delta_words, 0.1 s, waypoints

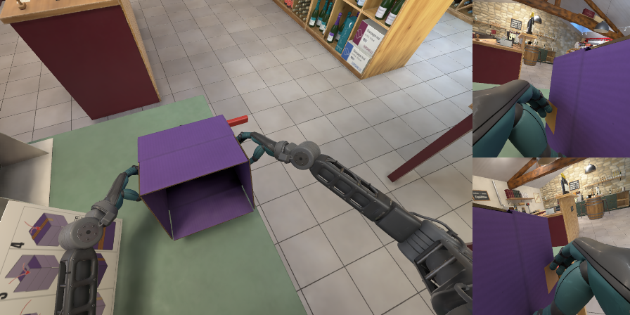R 10 609 396, -77 63 -14, -33 -21 92, 70, tips 16 4 124, 20 89 125, 4 89 125, -12 89 121. L -275 613 289, 65 63 43, 39 20 -90, 70, tips 13 -4 124, 19 -89 125, 4 -88 125, -13 -89 122. Base. Head -25 58. Camera 751, 0 85 53, 100 0 0

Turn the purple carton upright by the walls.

R left 3 up 7 near 7 tipnear 17 ccw 1 tipright 7 close 3t500501500i506495501m500500500r500500500 L right 11 up 8 tipnear 17 cw 1 tipright 7 close 4t506498501i508504502m500500500r500500500 B500500500 E503500
